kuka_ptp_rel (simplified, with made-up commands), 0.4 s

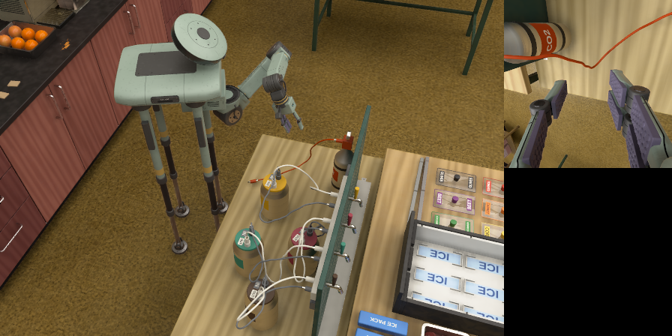R joints -36 119 49 123 66 100 14, 524 -212 314, 37 -12 -92, -85 35 -39, 50. Torso joints 543. Base. Camera 326 -1791 1822, 0 67 -75, 100 -5 -4

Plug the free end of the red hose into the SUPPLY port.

PTP_REL {A1 6.40, A2 2.82, A3 0.22, A4 5.77, A5 -3.64, A6 4.15, A7 -35.80}
